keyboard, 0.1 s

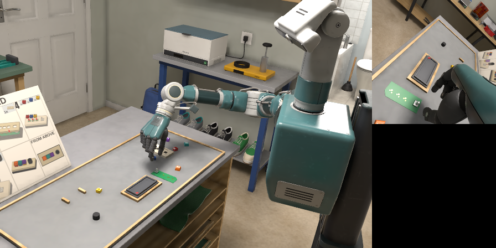R -46 681 1150, 0 100 -2, -50 -2 -86, 19, tips 15 23 124, 15 71 125, 6 43 75, -10 40 66, -21 39 60. Base. Camera 762, 4 43 90, 100 -8 0

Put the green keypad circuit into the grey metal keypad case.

> d1 f3 s1 x1
